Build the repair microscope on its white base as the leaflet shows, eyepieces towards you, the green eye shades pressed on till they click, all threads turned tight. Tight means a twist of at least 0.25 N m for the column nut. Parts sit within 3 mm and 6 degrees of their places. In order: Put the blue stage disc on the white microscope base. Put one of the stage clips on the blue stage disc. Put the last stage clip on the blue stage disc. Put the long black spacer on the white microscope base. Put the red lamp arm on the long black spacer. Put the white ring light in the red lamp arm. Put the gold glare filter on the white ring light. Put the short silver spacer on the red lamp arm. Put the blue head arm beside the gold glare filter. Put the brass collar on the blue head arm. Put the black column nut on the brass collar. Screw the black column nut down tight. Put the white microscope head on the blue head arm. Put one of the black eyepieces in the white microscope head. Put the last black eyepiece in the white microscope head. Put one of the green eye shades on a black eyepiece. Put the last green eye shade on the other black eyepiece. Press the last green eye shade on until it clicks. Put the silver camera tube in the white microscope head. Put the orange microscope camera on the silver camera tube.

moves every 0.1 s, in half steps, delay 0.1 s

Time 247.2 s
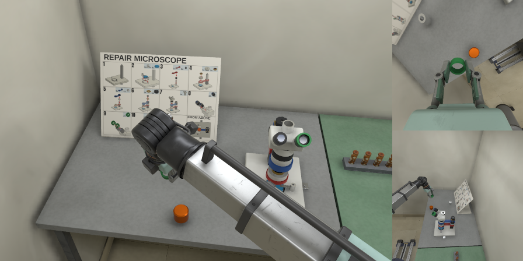C542 R485669403504593537571523433033e501621367

R629440499521508499500
R629440499520506500500
R627440497518506499500
R629440499518506499500
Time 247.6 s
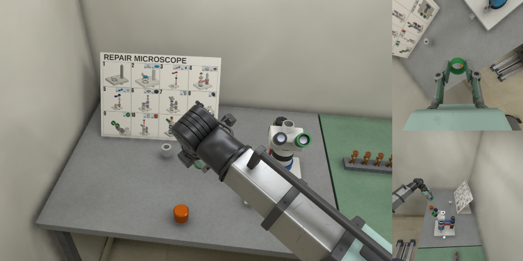C542 R506659403506588547568531433033e520615360

R629440499518506499500
R629442499517506500500
R629442499517506500500
R622448500516504502500
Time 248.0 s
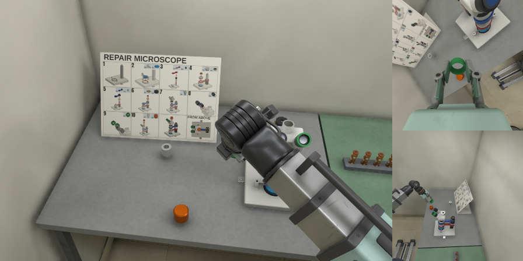C542 R527649403507583555566538435033e539610354

R613452503514504500500
R596464505511504500500
R575478509508504500500
R548500515
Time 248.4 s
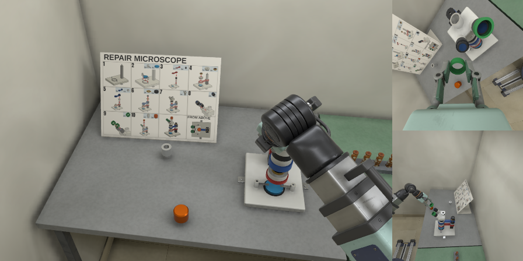C542 R546641403508578561564543437033e555606350

R525516523504502499500
R509520519
hold
R500504503
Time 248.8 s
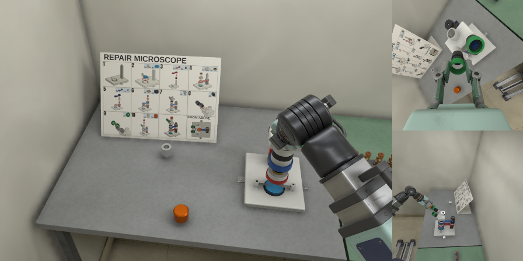C542 R552642406509577563563545437033e560608351

hold
hold
R500502503
R501504504500498500500
R501508507
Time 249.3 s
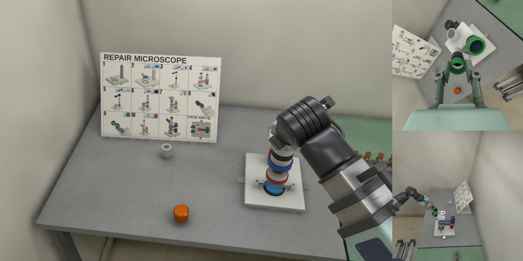C542 R552643407509577564563545437033e560609351

R501510507
R501512507
R501512510
R501512510
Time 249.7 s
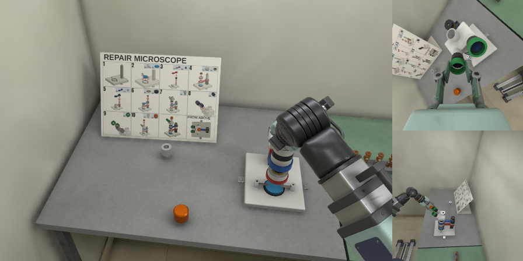C542 R553645408509577564564545438033e560610352

R501510510
R503510509
R504512510
R504516513
